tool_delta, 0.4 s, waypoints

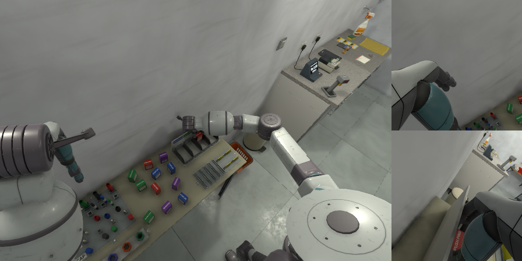R 112 1118 794, 1 100 0, 76 -1 65, 46, tips 21 24 153, 33 90 155, 9 90 154. L -314 511 260, 0 100 0, 63 0 -78, 119, tips 21 14 152, 30 -130 154, 6 -130 154. Base. Camera 1197, 7 81 59, 100 -8 0

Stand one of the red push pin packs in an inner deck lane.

R500500501500500500505t500497500i500503500m500503500 L500499500 B500500500
